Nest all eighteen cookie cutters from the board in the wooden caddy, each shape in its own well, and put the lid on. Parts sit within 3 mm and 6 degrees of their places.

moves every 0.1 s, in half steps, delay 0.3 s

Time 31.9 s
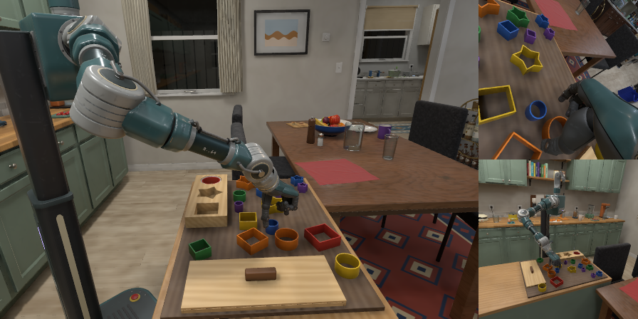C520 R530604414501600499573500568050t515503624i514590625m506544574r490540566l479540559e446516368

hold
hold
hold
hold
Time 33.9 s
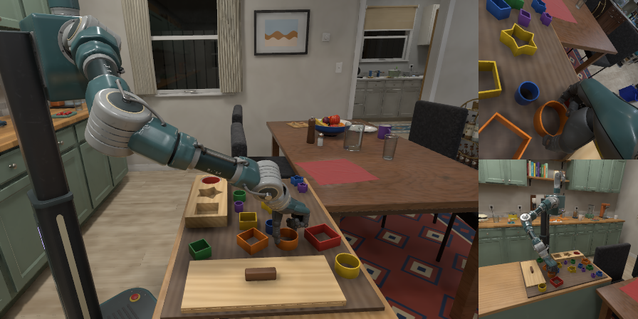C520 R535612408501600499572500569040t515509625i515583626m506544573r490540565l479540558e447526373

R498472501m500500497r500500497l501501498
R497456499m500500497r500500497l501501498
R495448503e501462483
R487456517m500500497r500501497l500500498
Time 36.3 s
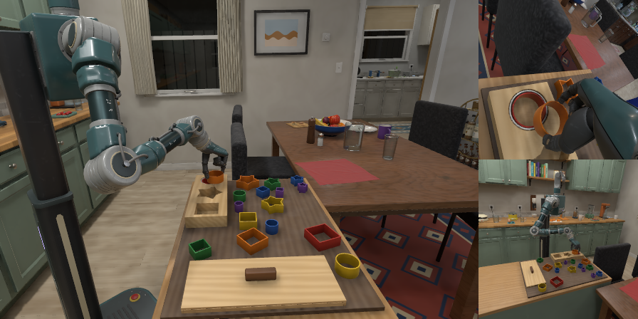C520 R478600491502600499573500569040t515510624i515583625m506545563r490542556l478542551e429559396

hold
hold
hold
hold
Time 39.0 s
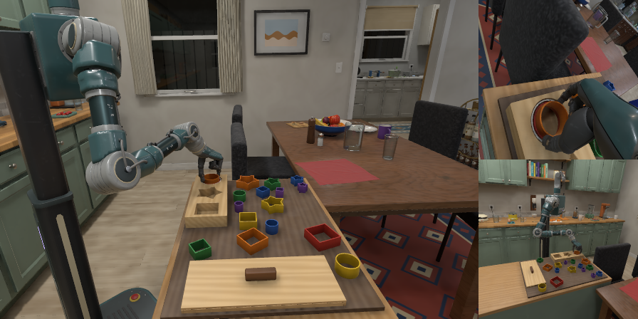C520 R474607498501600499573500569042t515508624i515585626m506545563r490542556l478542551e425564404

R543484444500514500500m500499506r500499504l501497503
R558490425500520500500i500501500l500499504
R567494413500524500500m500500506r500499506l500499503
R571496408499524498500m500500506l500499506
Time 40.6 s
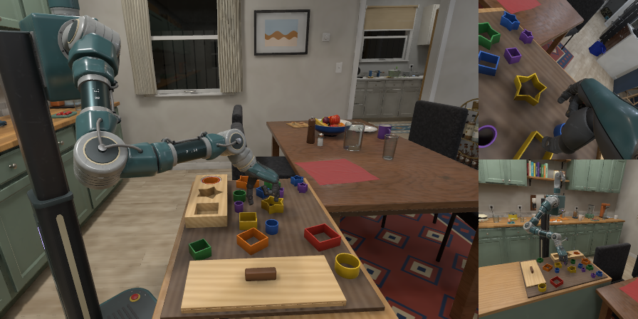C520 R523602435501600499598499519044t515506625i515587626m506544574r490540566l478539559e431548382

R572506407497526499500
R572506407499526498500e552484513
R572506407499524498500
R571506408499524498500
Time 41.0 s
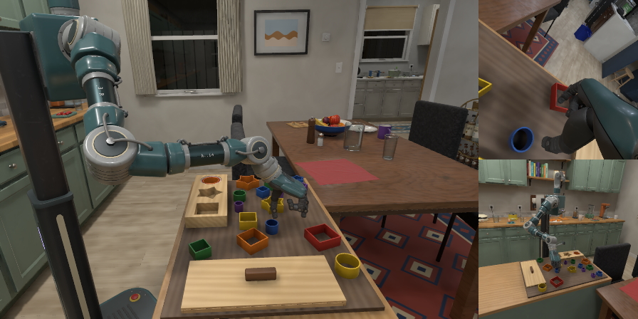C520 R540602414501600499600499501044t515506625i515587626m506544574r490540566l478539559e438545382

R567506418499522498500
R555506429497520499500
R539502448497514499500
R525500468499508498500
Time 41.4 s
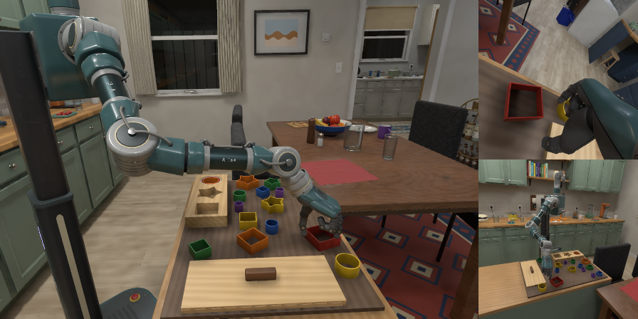C520 R556604394501600500598499483044t515506625i515587626m506544574r490540566l478539559e450541386

R510500485499504498500
hold
hold
hold
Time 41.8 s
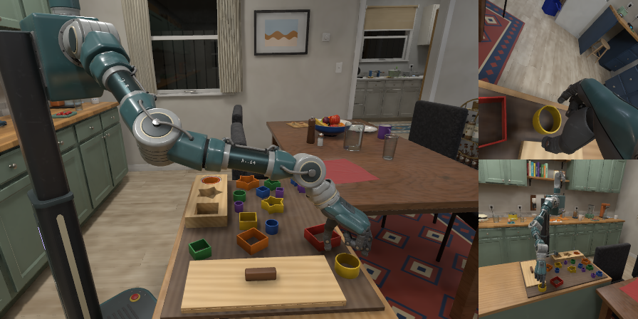C520 R566605382500600499596499472044t515506625i515587626m506544574r490540566l478539559e460538391

hold
hold
R495496503
hold
hold
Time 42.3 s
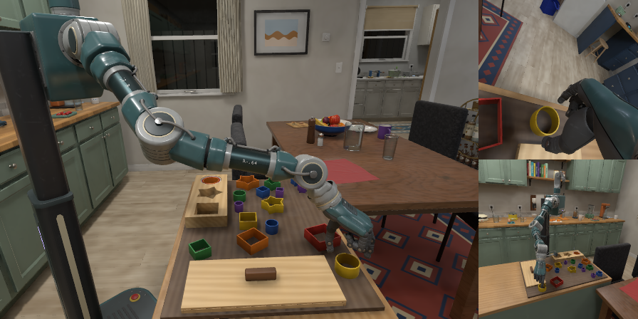C520 R566605381501600499596499471044t515506625i515587626m506544574r490540566l478539559e460538392

hold
R496512500
R497528499
R497530502
R497524502t500502500i500498500
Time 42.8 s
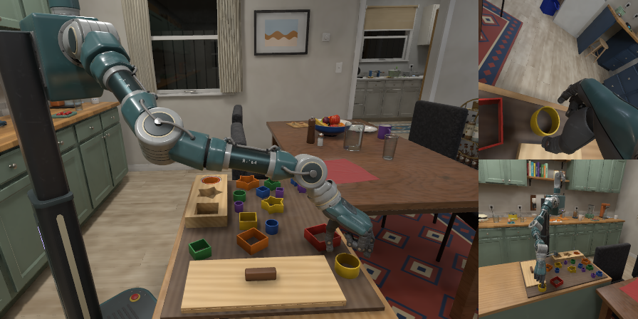C520 R566605381501600499596499471044t515506625i515587626m506544574r490540566l478539559e460538391

R496512500t500507500i500492500
R496502500t500511500i500489500
Rt500511500i500490500
Rt500503500i500499500
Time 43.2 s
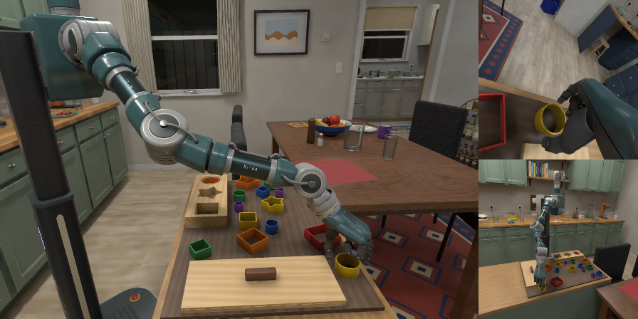C520 R566611381501600499596499471044t515506625i515586626m506544574r490540566l478539559e462540395

Rt500501500i500496500
Rt501505499i501491499m500500498r500500497l501501498
Rt501509499i502487498m500500497
R496494500t500510499i501489498m500500497l501501497
R496484500t500513498i501488498m500500497r500500497
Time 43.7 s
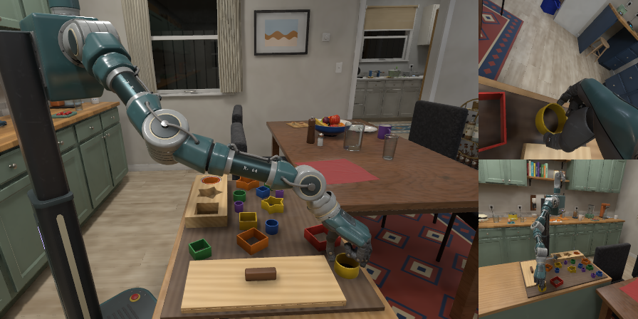C520 R566612381501600499596499471035t515512625i515579626m506544574r490540566l478539559e462540395

R496470500t500514499m500500497l500500498
R497456502m500500497r500500497l500500498
R493448504t501512499m500500497r500500497l500500498
R483454518500498500500
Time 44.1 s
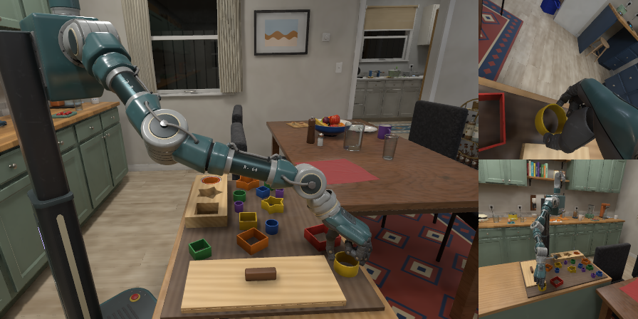C520 R566610381501600499596499471033t515512624i515577625m506544570r491540562l479540556e462539395

R469466533500494500500m500500497r499501497l500501498
R450478553500490500500
R437484573500488500500t501513499m500500497l500501498
R426492587500486500500
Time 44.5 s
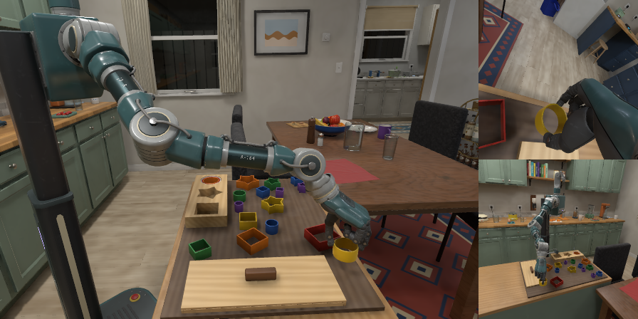C520 R564601383501600499596499472033t515512625i515577625m506544567r491540559l479540554e458538389

R423494593502484499500m500501498r500501499l500501498e447518483
R421498594503482501500
R422500596501482502500
R422500596501484502500r500501499
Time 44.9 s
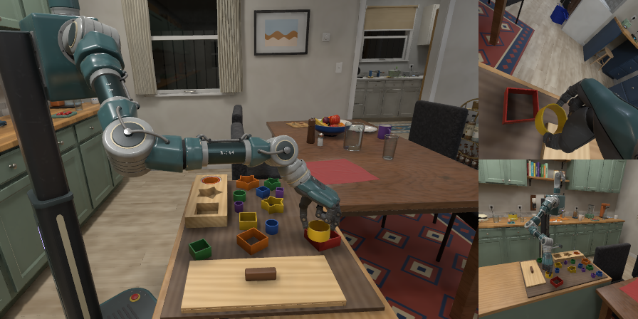C520 R551598399502600498598498482033t515512625i515577625m506544563r490541557l478541552e447542384

R421498597501484502500
R421500597501482502500
R422500596500482500500e476516507
R424500595500484500500e480516510
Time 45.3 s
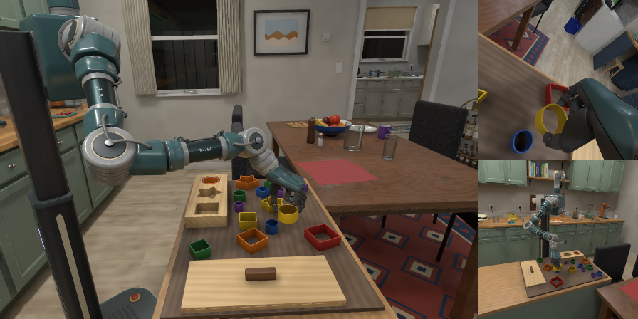C520 R535598420502600499600498494034t515512625i515577625m506545563r490542556l478542551e436546382

R423498593501484502500
R422498596501482502500
R422500596500482500500
R422502596500484500500
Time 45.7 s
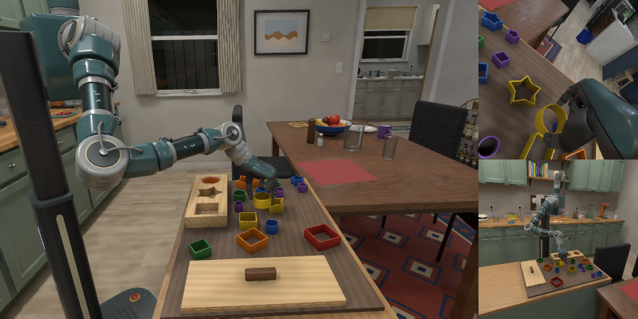C520 R518598441502600499600498506034t515513625i515577625m506545563r490542556l478542550e430550384

R422502596501484502500
R422504596501484502500e492526537
R422504596500484500500
R421504594500482500500
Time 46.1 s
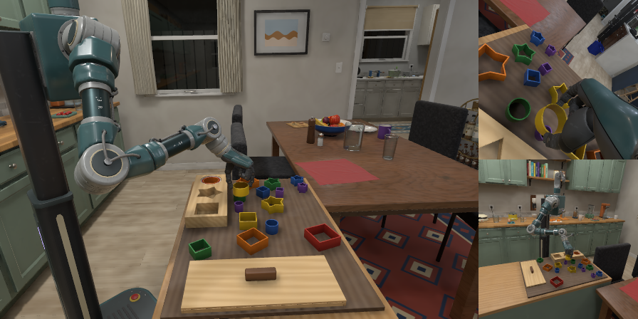C520 R502599461502600499598498519034t515513625i515577625m506545563r490542556l478542550e426556390

R423504593500482500500
R430504585500486500500
R439504574501488502500
R455502553501490502500e498512532
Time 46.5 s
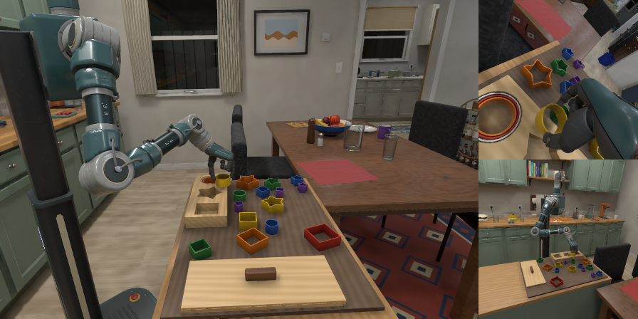C520 R486600482502600499595499531034t515513625i515577625m506545563r490542556l478542550e423563400

R471500534500494500500
R486500515
hold
R496500500501498502500
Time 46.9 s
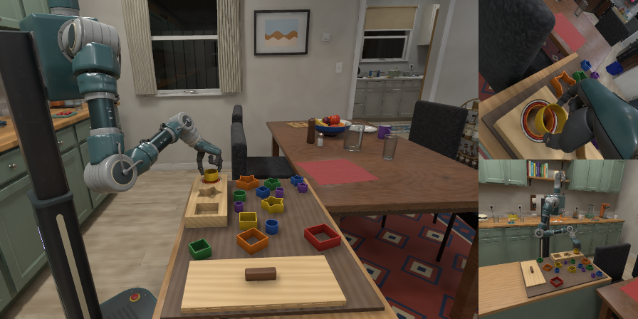C520 R475600496502600499592499539034t515512625i515577625m506545563r490542556l478542550e420567410

hold
R498500501500500500500
R498500501
hold
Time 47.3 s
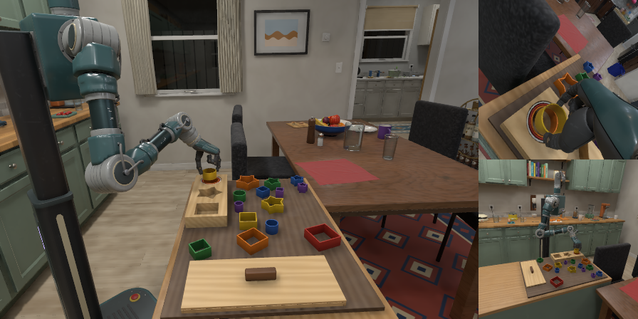C520 R474600497501600499592499540034t515513625i515577625m506545563r490542556l478542550e420568411

R503500501
R505502501
R504502502
R501502502
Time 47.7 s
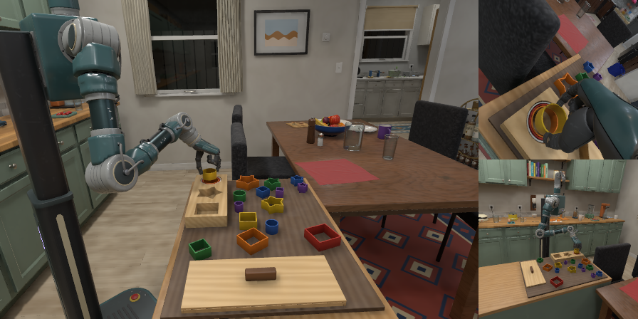C520 R474601497501600499592499540034t515513625i515577625m506545563r490542556l478542550e420568411

R498506501
R498510501
R496514500
R496520500
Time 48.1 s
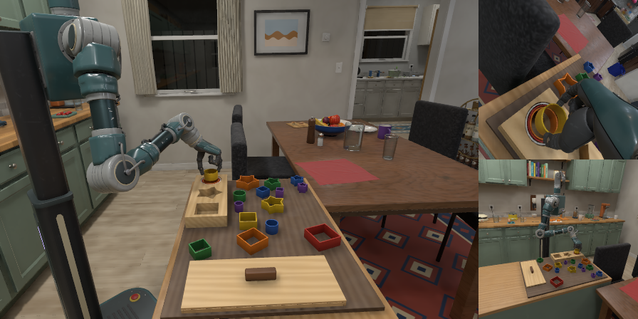C520 R475601497501600499592499540034t515513625i515577625m506545563r490542556l478542550e421568412

R498522501
R499520503
hold
hold
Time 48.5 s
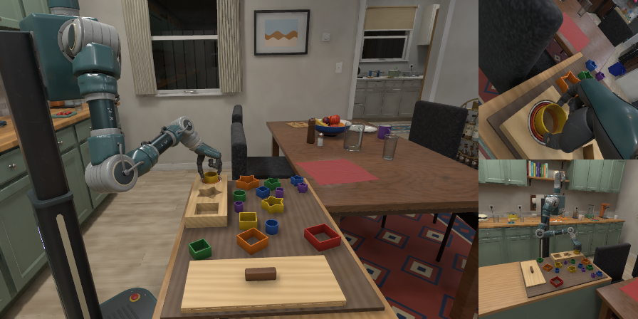C520 R475605498501600499592499540034t515513625i515577625m506545563r490542556l478542550e420568411

hold
R498500501
Rt500509499i501491499
Rt500503500i500497500
Rt500499500i500501500
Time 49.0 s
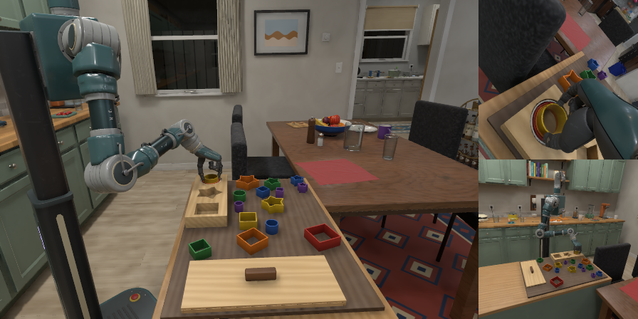C520 R475607498501600499592499540034t515512625i515577625m506545563r490542556l478542550e420568412

Rt500499500i500501500
R497498499t500498500i500502500
R497488499t500498500i500502500
R501478497498498501500t500498500
R519476481500490500500t500499500i500502500m500499503r500499502l500499501
R540482462500478500500t500501500i500502500m500499507r500497503l501497503
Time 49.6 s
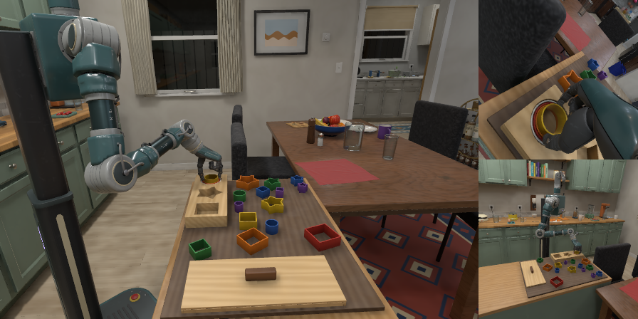C520 R475607498501600499592499540037t515510625i515579625m506545563r490542556l478542550e420568412

R560486441500468500500m500498507r500498506l500498504
R573490428500462500500t500502500m500499507r500499504l501498506
R578500425500458500500m500500505r500500503e585406402
R576508428500460500500r500500502l501500504
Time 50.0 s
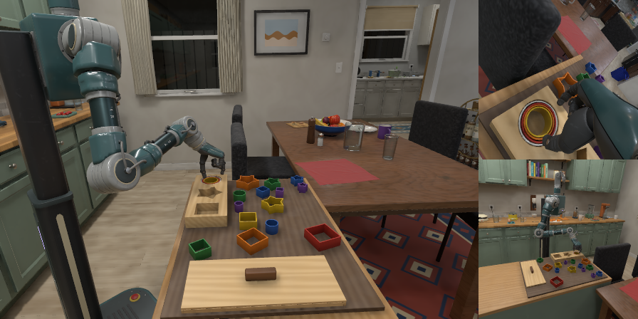C520 R479603494501600499588500547039t515509625i515582625m506544565r490541557l478541552e425565406

R561514442500468500500m500501502r500500502l500500502
R541518459502478499500m500500501r500500502l500500502
R518512480r500500502
R503504493500498500500r500500502
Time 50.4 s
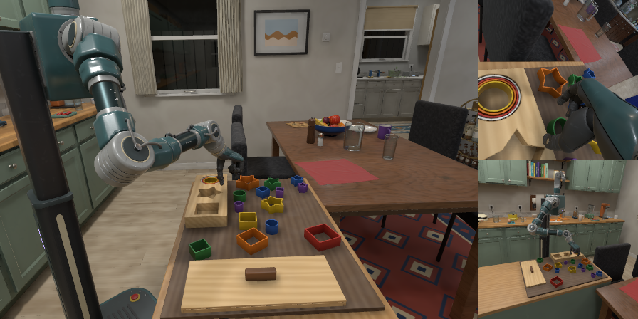C520 R496603478501600498571500571037t515511625i515582625m506543573r490540562l479539557e442547387

Rr500500502
hold
hold
hold
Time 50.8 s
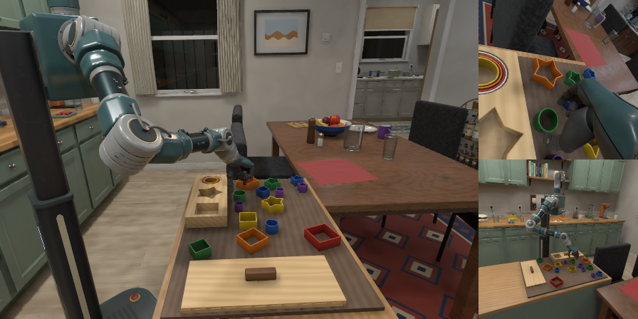C520 R502605472502600499563500577037t515511625i515582625m506543574r490540565l478539559e447540383

hold
hold
R498500501
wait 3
R498516501
R501530502
R501534502
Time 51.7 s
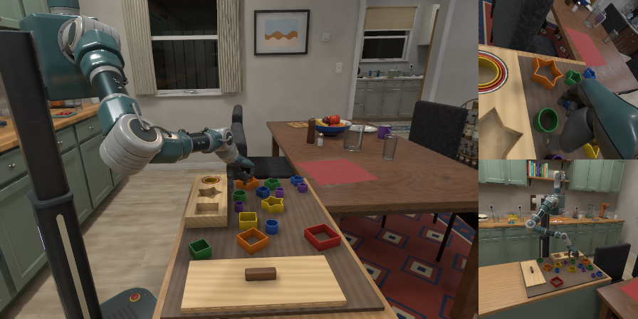C520 R502606472501600499563500577037t515511625i515582625m506543574r490540566l479539559e447540383

R499526503t500502500i500497500
R498514501t500508500i500492500
R497504499502498499500t500511500i500488500
Rt500511500i500493500
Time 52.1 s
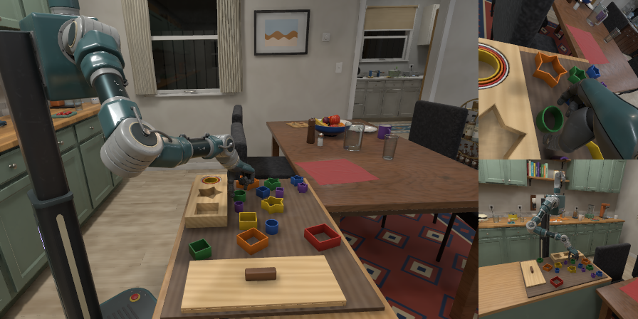C520 R503612473501600499563500577037t515511625i515582625m506543574r490540566l479539559e447542385

R497500499500500500500t500499500i500499500
Rt500502499i501495499r500500499
Rt500507498i501489498m500500497r500500497l501500498
Rt501511498i502488498
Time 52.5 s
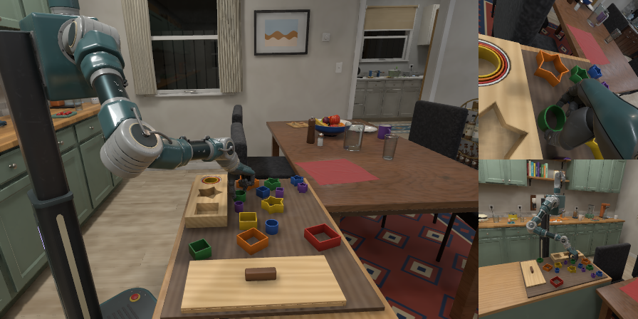C520 R503613472502600499563499578027t515518625i515576626m506543574r490540566l479539559e446543385

R497496499i501490498m500500497r500500497l501501497
R497484499t501513498i501488498m500500497r500500497l501500497
R498470501m500500497r500500497
R498454501m500500497r500500497l500500498
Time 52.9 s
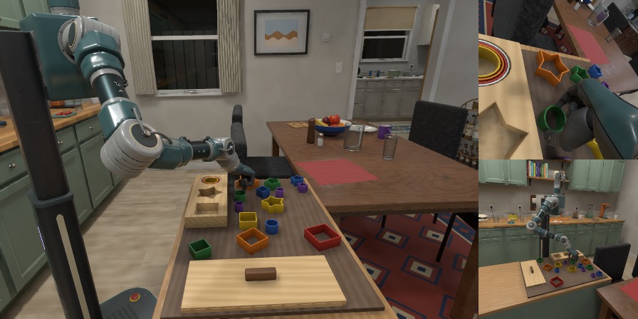C520 R503613472501600499563500578027t515517624i515574625m506543571r490540563l479539558e446543385

R493444504m500500497r500500497l500500498
R476454519
R453470538m500500497r500501498l500501498
R430480558
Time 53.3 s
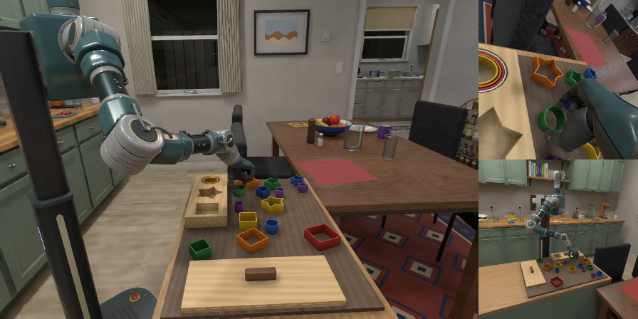C520 R503606473502600499563500578027t515517624i515574625m506543568r490540560l479539555e448540383

R416486570
R412496574m500501498r499501499l500501499
R415502572
R430506558
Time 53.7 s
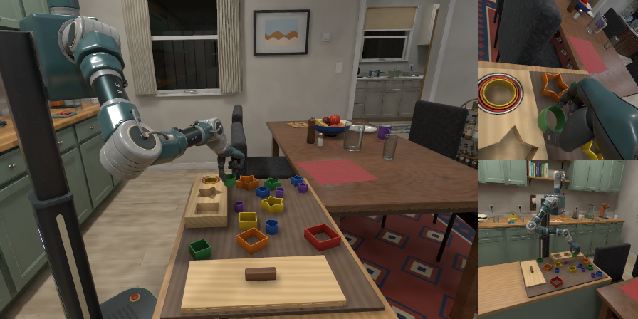C520 R492599482502600499563499578027t515517624i515574625m506543565r490541558l479540553e446544385

R451508539m500501499r500501499l500501499
R475506520
R490502506
hold
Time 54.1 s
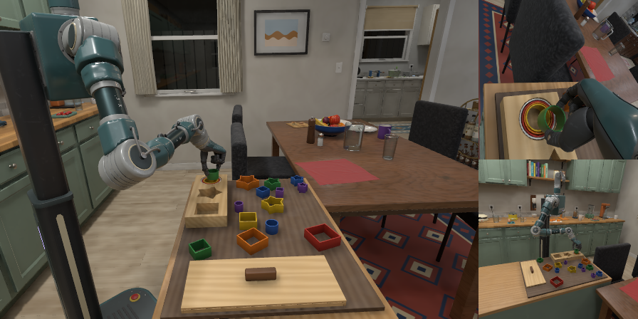C520 R476600496502600499563500578027t515517624i515574625m506544563r490541557l478541552e438556396

hold
hold
R499500503
R500502504
R499502503
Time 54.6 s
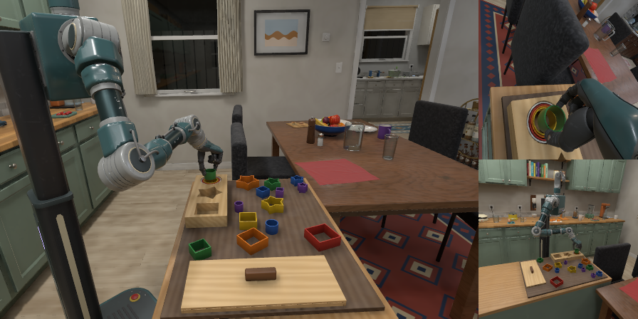C520 R474601497502600499563500578028t515517624i515574625m506545562r490542556l478542551e436558398

R498502501
R497506499
R497510499
R498514501
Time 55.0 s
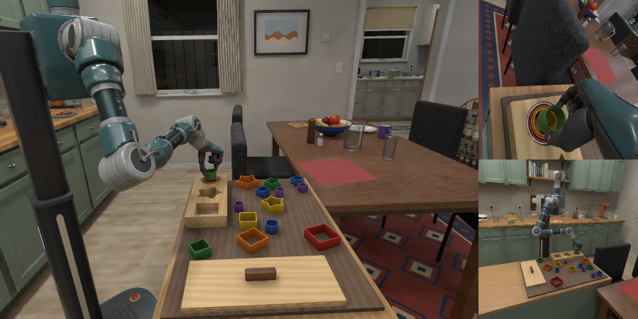C520 R474601498501600499563500578028t515517624i515574625m506545562r490542556l478542551e436558399

R498518501
R497520499
R497518499
R499512498
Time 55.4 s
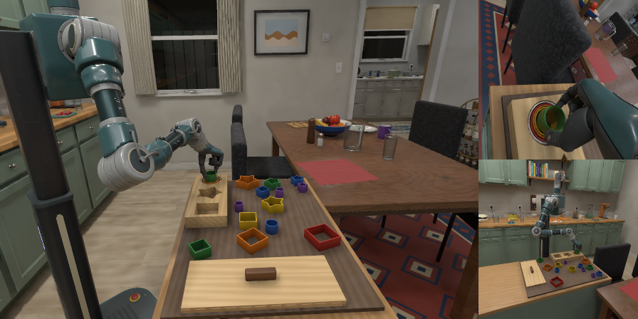C520 R474604498502600499563500578028t515517624i515574625m506545562r490542556l478542551e436558399

hold
hold
hold
hold
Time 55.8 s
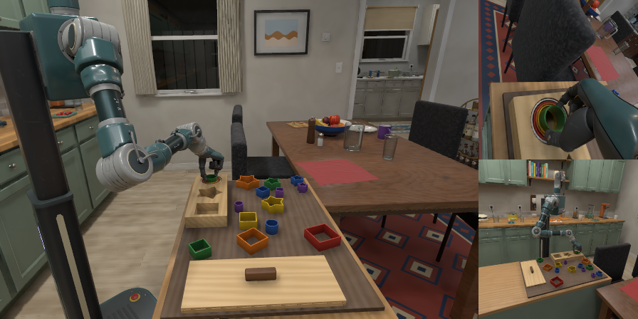C520 R475607497501600499563500578028t515517624i515574625m506545562r490542556l478542551e435559399

R497498502t500509499i501491499r500501500
Rt500503500i500497500
R497500502t500499500i500501500r500499500
Rt500499500i500501500r500499500
R498498501t500498500i500502500
R497490499t500498500i500502500
R499480498t500499500i500501500
R509478483i500501500m500499503r500499502l500499501
